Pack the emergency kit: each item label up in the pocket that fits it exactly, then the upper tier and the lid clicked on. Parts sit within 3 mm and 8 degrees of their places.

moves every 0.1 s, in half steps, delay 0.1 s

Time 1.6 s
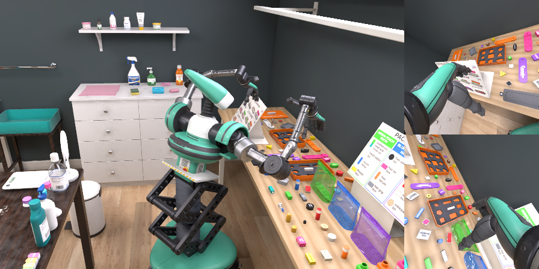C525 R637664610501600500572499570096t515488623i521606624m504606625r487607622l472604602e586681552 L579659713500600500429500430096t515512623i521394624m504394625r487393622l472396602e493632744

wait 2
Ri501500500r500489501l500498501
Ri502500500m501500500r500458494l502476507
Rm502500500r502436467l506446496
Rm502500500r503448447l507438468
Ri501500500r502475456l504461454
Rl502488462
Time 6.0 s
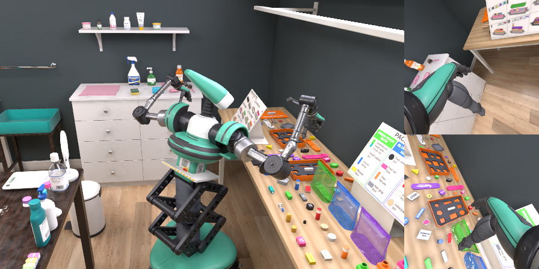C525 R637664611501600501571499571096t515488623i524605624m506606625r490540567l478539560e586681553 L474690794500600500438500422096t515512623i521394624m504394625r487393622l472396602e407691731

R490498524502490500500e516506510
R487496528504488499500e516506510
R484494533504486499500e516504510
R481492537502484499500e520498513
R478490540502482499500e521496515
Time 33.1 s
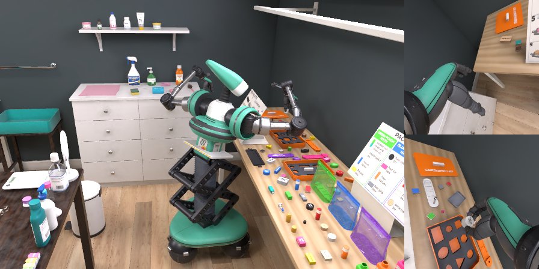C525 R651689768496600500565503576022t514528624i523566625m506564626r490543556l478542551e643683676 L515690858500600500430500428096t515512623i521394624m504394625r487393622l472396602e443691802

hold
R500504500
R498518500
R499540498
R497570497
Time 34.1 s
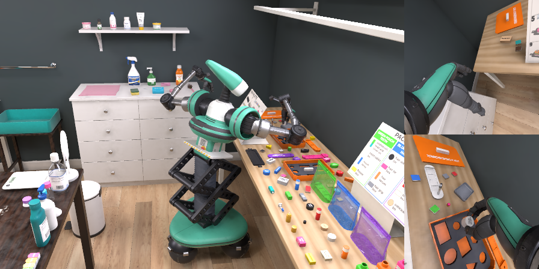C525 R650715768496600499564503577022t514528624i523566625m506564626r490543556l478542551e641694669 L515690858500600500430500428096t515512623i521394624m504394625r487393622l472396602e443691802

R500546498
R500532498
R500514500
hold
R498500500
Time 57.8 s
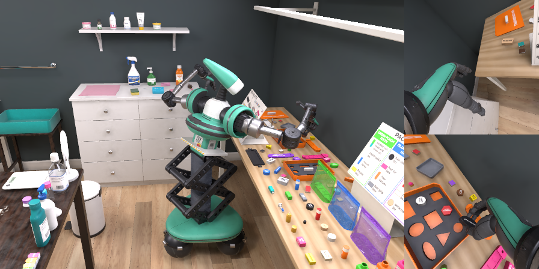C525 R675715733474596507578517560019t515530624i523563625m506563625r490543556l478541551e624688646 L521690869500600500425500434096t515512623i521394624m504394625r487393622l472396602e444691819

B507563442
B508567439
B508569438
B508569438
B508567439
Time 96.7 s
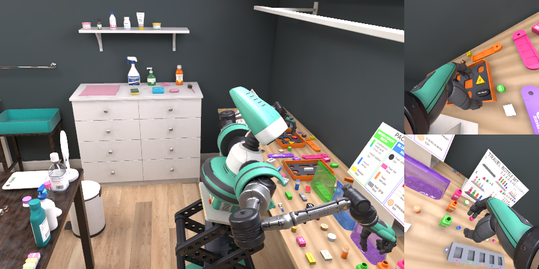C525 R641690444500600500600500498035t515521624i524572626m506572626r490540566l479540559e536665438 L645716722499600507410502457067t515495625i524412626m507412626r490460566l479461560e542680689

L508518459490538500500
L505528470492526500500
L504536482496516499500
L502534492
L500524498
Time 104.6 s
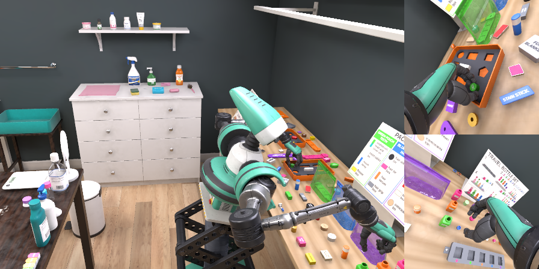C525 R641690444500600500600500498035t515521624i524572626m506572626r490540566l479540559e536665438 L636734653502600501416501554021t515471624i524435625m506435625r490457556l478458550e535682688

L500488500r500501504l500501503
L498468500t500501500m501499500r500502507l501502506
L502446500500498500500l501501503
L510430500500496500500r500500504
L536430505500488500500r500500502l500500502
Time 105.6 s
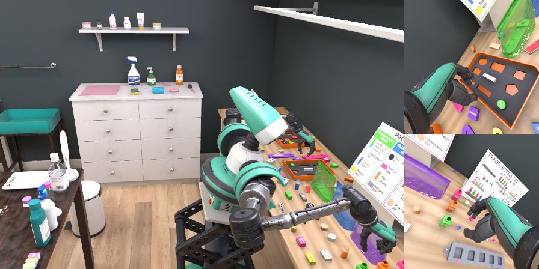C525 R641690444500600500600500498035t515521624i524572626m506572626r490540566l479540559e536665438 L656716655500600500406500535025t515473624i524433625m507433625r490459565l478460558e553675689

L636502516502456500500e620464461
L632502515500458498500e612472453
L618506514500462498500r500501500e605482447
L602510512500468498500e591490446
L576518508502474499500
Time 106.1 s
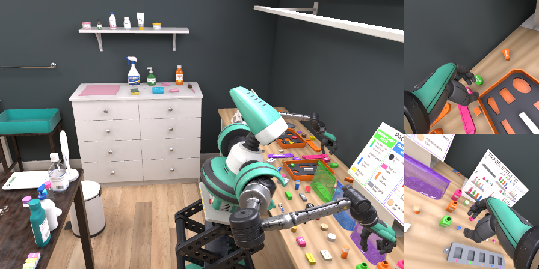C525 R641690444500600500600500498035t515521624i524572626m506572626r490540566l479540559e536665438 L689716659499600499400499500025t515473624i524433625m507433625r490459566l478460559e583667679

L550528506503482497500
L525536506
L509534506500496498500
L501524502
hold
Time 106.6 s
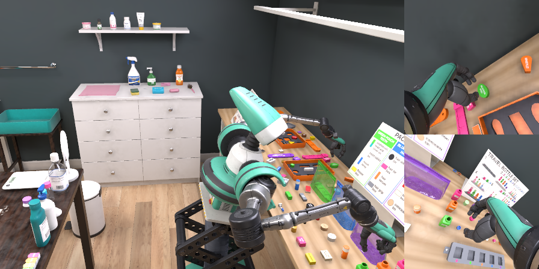C525 R641690444500600500600500498035t515521624i524572626m506572626r490540566l479540559e536665438 L701723661500600500401500486025t515473624i524433625m507433625r490460566l478460559e593668672

hold
hold
hold
L500508500t500503500i500497500m500497500
L500520500500498500500t500509500i500491500m500491500
L498534500500494500500t500514500i500486500m500486500
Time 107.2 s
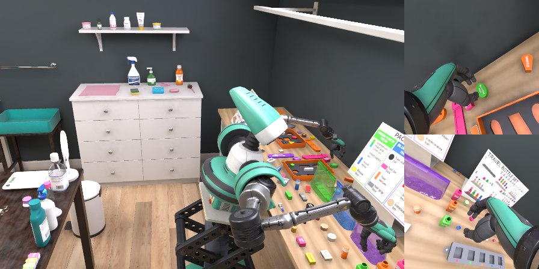C525 R641690444500600500600500498035t515521624i524572626m506572626r490540566l479540559e536665438 L701725661500600500401500486026t515474624i524433625m507433625r490460566l478460559e593669672

L498542500500492500500t500515500i500485500m500485500
L498544500
L500538500500498500500
L500532500e505506497
L500526500e505502497
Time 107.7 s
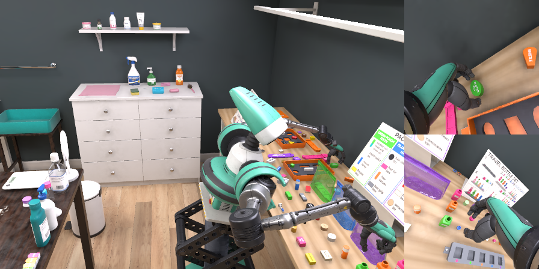C525 R641690444500600500600500498035t515521624i524572626m506572626r490540566l479540559e536665438 L701735661500600500402500482060t514490624i524416625m507415625r490460566l478460559e594672672

L500518500
L500512500
hold
hold
Lt501500500
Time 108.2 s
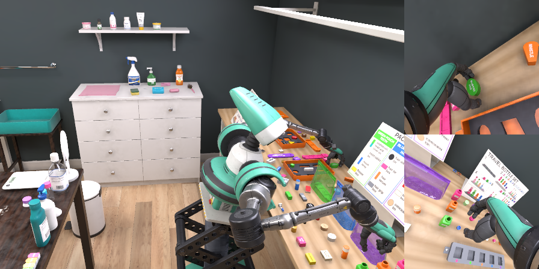C525 R641690444500600500600500498035t515521624i524572626m506572626r490540566l479540559e536666438 L701739661500600500402500482061t514491624i524415625m507415625r490460566l478460559e595673671

hold
hold
L500494500
L502488500m499500500
L502488500
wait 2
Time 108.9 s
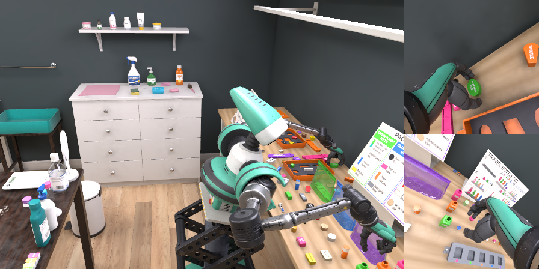C525 R641690444500600500600500498035t515521624i524572626m506572626r490540566l479540559e536666438 L701737661500600500402500482061t515491624i524415625m506415625r490460566l478460559e595672671

L500498502m501500500
hold
Lt500494500i500506500m500505500
Lt500488500i500511500m500511500
Lt500488500i500512500m500512500
Lt500498500i500501500m500501500
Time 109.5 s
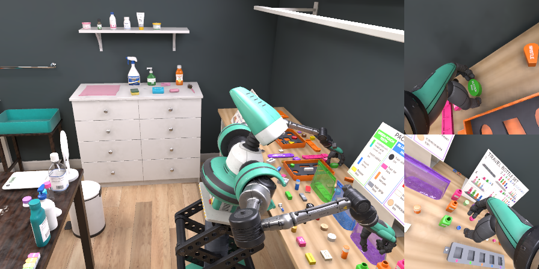C525 R641690444500600500600500498035t515521624i524572626m506572626r490540566l479540559e536666438 L701737661500600500402500482056t515489624i524418625m506417625r490460566l478460559e595672671

Lt500495499i499501499m500500499r500499499l501500499
Lt501489498i499503499m500502499r500500497l501500497
Lt501487498i499506499m500505499
Lm500506499r500500497
L500488500t501488498i499509499m500508498r500500497l500500498
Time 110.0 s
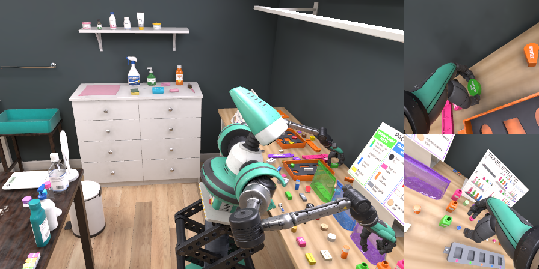C525 R641690444500600500600500498035t515521624i524572626m506572626r490540566l479540559e536666438 L701737661500600500402500482043t515481624i524423625m506423625r490460564l479460557e595672671

L500472500r500500497l501500498
L499448498t501487498m500507499r500500497l501499498
L497428497r500500497l500499498
L487420487501500496500
L473428469502502492500r500499497l500500498e467468519
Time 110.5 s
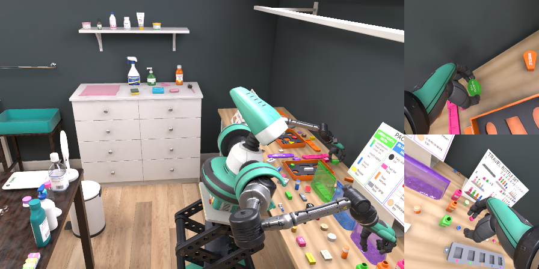C525 R641690444500600500600500498035t515521624i524572626m506572626r490540566l479540559e536666438 L701728661500600500402500482042t515481624i524424625m506424625r490460560l479460554e594670672

L451448447503504486500e452472530
L432466424502504482500l500499498
L422486413503504480500
L424498414503506480500r499499499
L434508424502506482500
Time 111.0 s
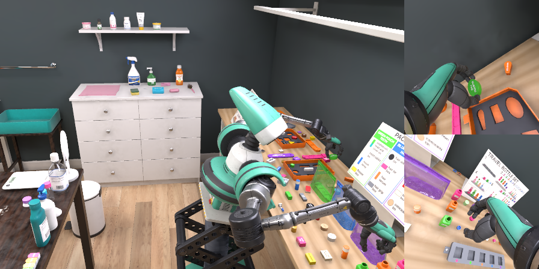C525 R641690444500600500600500498035t515521624i524572626m506572626r490540566l479540559e536665438 L689716646513599502402514484042t515482624i524424625m506424625r491459557l478459551e582665679

L445514437502504484500
L460522453500502490500r500498499
L476532472499502494500
L489534487500502498500
L495530495
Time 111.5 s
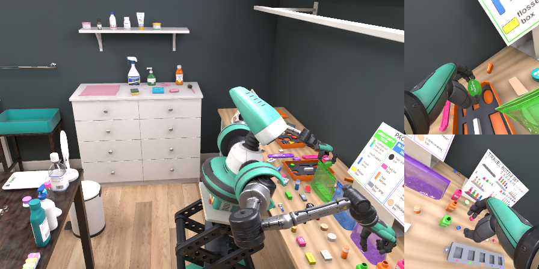C525 R641690444500600500600500498035t515521624i524572626m506572626r490540566l479540559e536665438 L677719633525597503404526487042t515482624i524424625m506424625r490458556l478458551e576669682

L499518498e505496497
L500510500e502496499
hold
hold
hold
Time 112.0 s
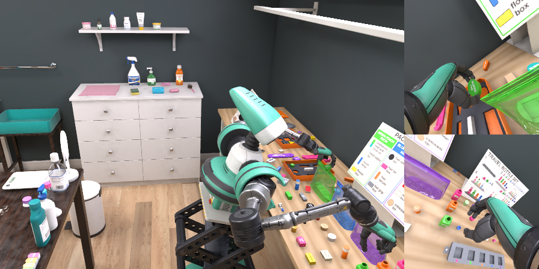C525 R641691444500600500600500498035t515521624i524572626m506572626r490540566l479540559e536665438 L676725631526597503404526488042t515482624i524424625m506424625r490457556l478458551e576669682

hold
hold
L500504500498496500500
L500512498498492500500
L500520498499490498500
L500522498499490498500
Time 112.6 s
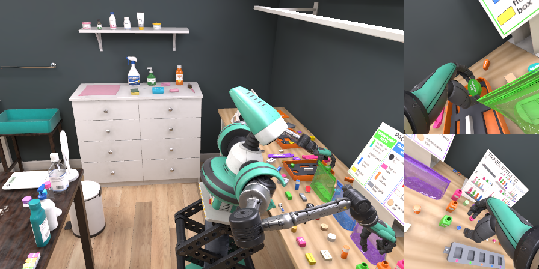C525 R641690444500600500600500498035t515521624i524572626m506572626r490540566l479540559e536665438 L676725631526597503405526485042t515482624i524424625m506424625r490457556l478458551e577670682

L500524500
L500520500500498500500
L500520500
L498514500
L494510499
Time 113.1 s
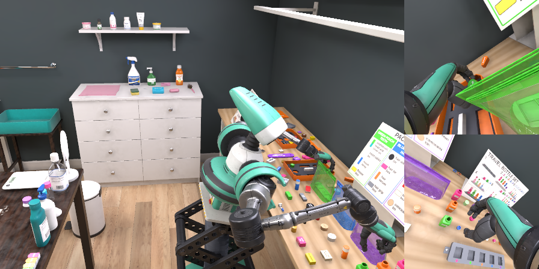C525 R641690444500600500600500498035t515521624i524572626m506572626r490540566l479540559e536665438 L677731631527596504406527481042t515482624i524424625m506424625r490457556l478458551e579671681

L492506498
L496504499499500506500
L500502500500500510500
L504502501499500512500
L504502501499500512500
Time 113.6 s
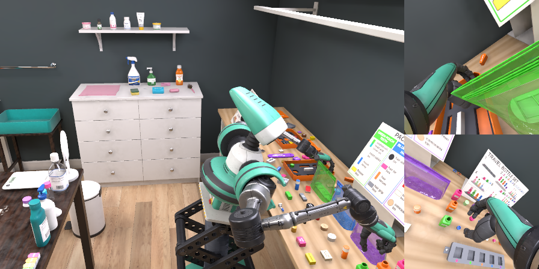C525 R641690444500600500600500498035t515521624i524572626m506572626r490540566l479540559e536665438 L676733631522597503404523481042t515481624i524424625m506424625r490457556l478458551e579672681

L502502500
hold
hold
Lt500490499i500505500m500505499
Lt500497500i500502500m500502500
Lt500501500i500499500m500499500
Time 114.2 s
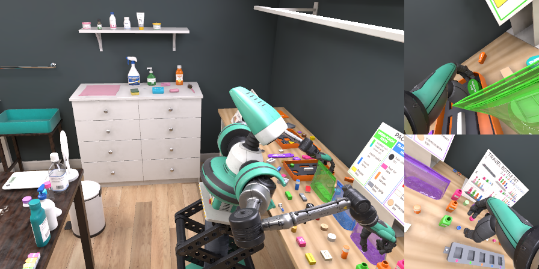C525 R641690444500600500600500498035t515521624i524572626m506572626r490540566l479540559e536665438 L676733631518598503404518481042t515481624i524424625m506424625r490457556l478458551e581671680

Lt500502500m500499500
Lt500502500i499498500m500498500
Lt500503500i500498500m500498500
Lt500505500i500497500m500497500
Lt500506500
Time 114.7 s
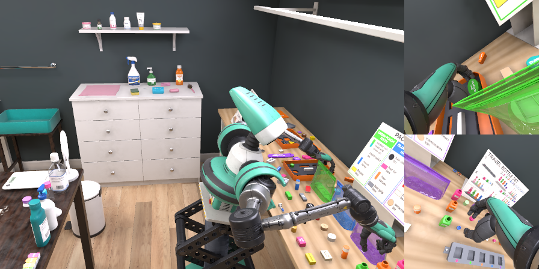C525 R641690444500600500600500498035t515521624i524572626m506572626r490540566l479540559e536665438 L676733631518598503404518481047t515482624i524421625m506421626r490457556l478458551e581671680

Lt500506500i500499500m500499500
Lt500506500
L500498500
L500480500i500501500e498486500
L502456500500500500500t500504501
L509432498500504502500t500500501r500501502l500501501
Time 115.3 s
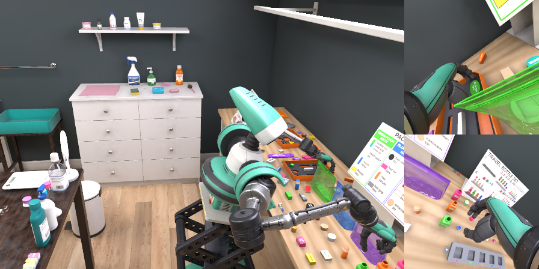C525 R641690444500600500600500498035t515521624i524572626m506572626r490540566l479540559e536665438 L676732631518598503404518481054t515488624i524419625m506419626r490457556l478458551e581670680

L520424494501512504500r500502506l500501503
L546438486504530509500t500498500i500499500r500501504l500501503
L575458479505546514500r500503505l501502506
L595478473504558517500r500502504l500501503
L601492473502560517500l500500503e581496437
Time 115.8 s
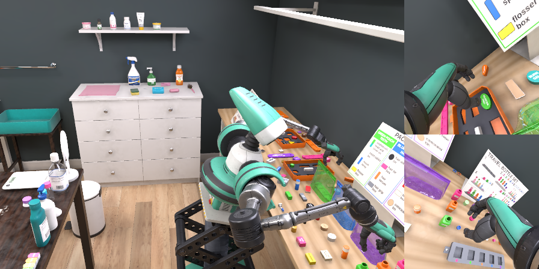C525 R641690444500600500600500498035t515521624i524572626m506572626r490540566l479540559e536666438 L685717629512599502401512499053t515488625i524419625m506419626r490459561l478460555e585664677

L592502475501556513500r500500502l500500502
L577508477500548508500r500500502l501501502
L553524484499534506500l501500501
L533536489499520504500r500499501l501500501
L515538497500510502500r500499501l500500501
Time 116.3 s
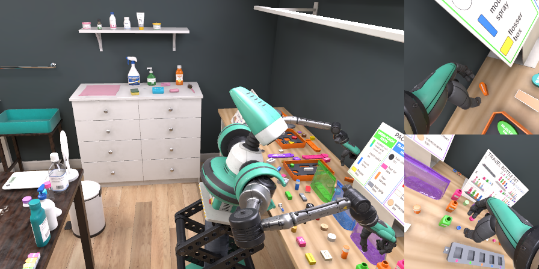C525 R641690444500600500600500498035t515521624i524572626m506572626r490540566l479540559e536665438 L705718623501600500409501542053t515487624i524419625m506419626r490461565l479461559e604668661

L506530499
L500516502
L498506500
hold
L500500500
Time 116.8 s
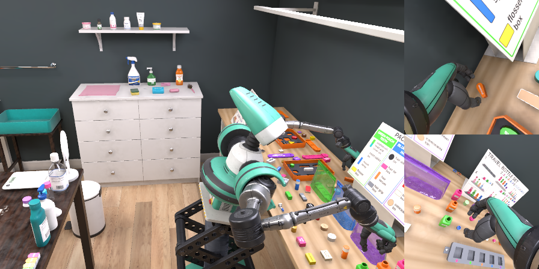C525 R641690444500600500600500498035t515521624i524572626m506572626r490540566l479540559e536665438 L707724623500600500411500546053t515487624i524419625m506419626r490460566l479461560e606672659

hold
L500504500t500504500i500496500m500496500
L500514500500498500500
L500526500
L500538500500496500500
L500544500500496500500e500510500
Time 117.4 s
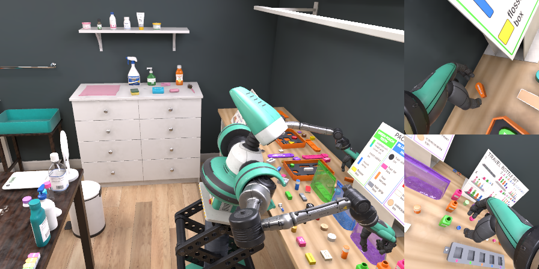C525 R641690444500600500600500498035t515521624i524572626m506572626r490540566l479540559e536665438 L707727623500600500411500545060t515491624i524416625m506415626r490460566l478461560e606673659

L500542502e500508500
L500534500
L500528500
L500522500
L500516500
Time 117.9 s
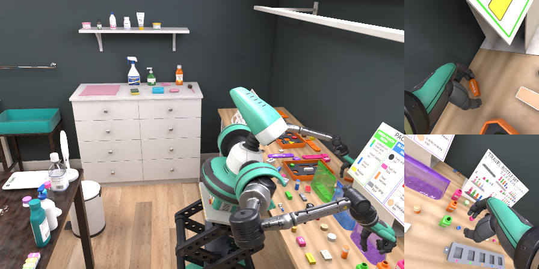C525 R641690444500600500600500498035t515521624i524572626m506572626r490540566l479540559e536666438 L707737623500600500410500543061t515491624i524415625m506415626r490460566l478461560e607676658

L500510500
hold
Lm500499500
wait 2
L500496500t500501500m500498500
L500488500
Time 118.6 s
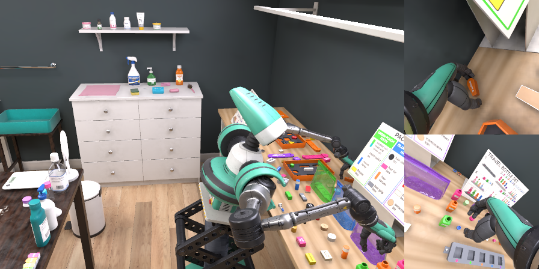C525 R641690444500600500600500498035t515521624i524572626m506572626r490540566l479540559e536666438 L707739623500600500410500543061t515491624i524415625m506416625r490460566l478461560e607677658

Lm500499500
L500492500
Lm500501500
hold
hold
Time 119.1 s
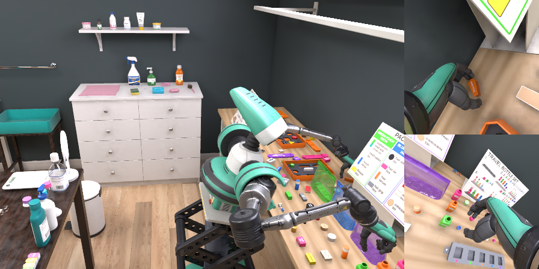C525 R641690444500600500600500498035t515521624i524572626m506572626r490540566l479540559e536666438 L707737623500600500410500543062t515492624i524415625m506415625r490460566l478461560e607676658

Lt500494500i500506500m500505500
Lt500489500i500511500m500511500
Lt500488500i500512500m500512500
Lt500491500i500505500m500505500
Lt500499500i499501500
Lt501493499i499502499m500502499r500500499l500500499
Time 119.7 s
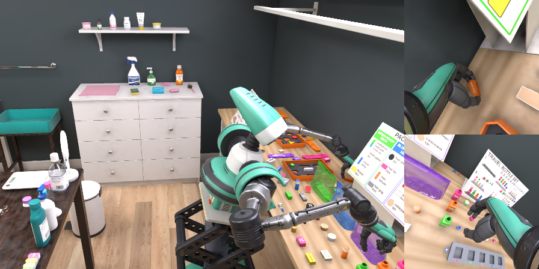C525 R641690444500600500600500498035t515521624i524572626m506572626r490540566l479540559e536666438 L707737623500600500410500543045t515484625i524425626m506423626r490460566l478461560e607676658

Lt501488498i499506499m500506498r500500497l501500497
Lt501486498i499507499m500507498
L500488500t501485497i499509499m500508498r500500497
L500468500r500500497l501499497
L498442501500498498500
